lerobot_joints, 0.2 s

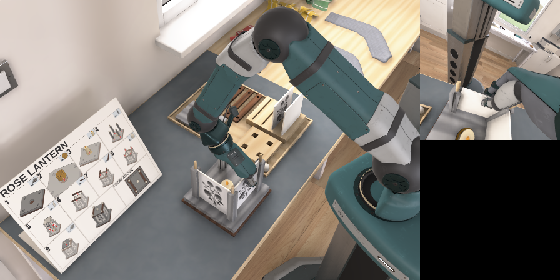R joints 63 50 108 59 -154, 188 -310 176, -25 -8 -96, -12 99 -5, 0, tips 14 38 125, 24 51 126, 7 55 125. Torso joints 780. Base. Camera 643 243 1197, -33 -54 -77, -85 53 -1
{"j1.pos": 62.8, "j2.pos": 49.7, "j3.pos": 107.6, "j4.pos": 59.4, "j5.pos": -154.2, "grip.pos": 0, "thumb_x.pos": 14.0, "thumb_y.pos": 37.6, "thumb_z.pos": 125.2, "index_x.pos": 23.9, "index_y.pos": 50.6, "index_z.pos": 125.7, "middle_x.pos": 6.6, "middle_y.pos": 55.2, "middle_z.pos": 125.2, "t1.pos": 779.6, "forward.pos": 0.0, "left.pos": 0.0, "turn_left.pos": 0.0}

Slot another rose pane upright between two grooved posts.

{"j1.pos": 62.7, "j2.pos": 51.4, "j3.pos": 107.2, "j4.pos": 58.0, "j5.pos": -154.2, "grip.pos": 0, "thumb_x.pos": 16.1, "thumb_y.pos": 45.4, "thumb_z.pos": 123.1, "index_x.pos": 23.5, "index_y.pos": 49.7, "index_z.pos": 124.7, "middle_x.pos": 6.3, "middle_y.pos": 52.4, "middle_z.pos": 124.2, "t1.pos": 779.7, "forward.pos": 0.0, "left.pos": 0.0, "turn_left.pos": 0.0}
